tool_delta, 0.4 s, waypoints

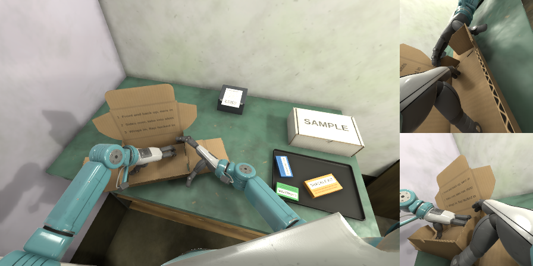R -72 563 314, -94 30 -15, -24 -29 93, 96, tips 14 -36 106, 21 130 107, 6 128 109. L -175 619 337, -11 97 21, -86 1 -50, 96, tips 14 37 106, 21 -130 106, 4 -130 108. Base. Head -15 52. Camera 616, 0 79 62, 100 0 0

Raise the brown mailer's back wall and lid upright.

R501515500502510514500t502500500i500501499m491499500 L502503512498501500500t503495503i500507504m500503502 B500500500
